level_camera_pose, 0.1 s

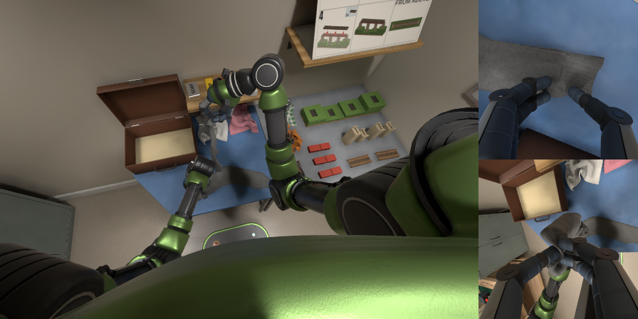R -85 515 383, -40 92 6, 92 39 9, 0, tips 0 -6 142, 12 7 144, -12 6 144. L -184 909 266, 4 99 14, -82 11 -56, 22, tips 0 22 145, 12 -17 146, -12 -17 146. Base. Camera 939, 0 91 41, 100 0 0
R479629346460592506592539509000t500500500i500500500m500500500 L454727317504599514418511444022t500500500i500500500m500500500 B500500500

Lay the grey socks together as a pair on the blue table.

Rt500519489i500484492m500485492 L451721315510597521417520447041t500508500i500488501m500489501
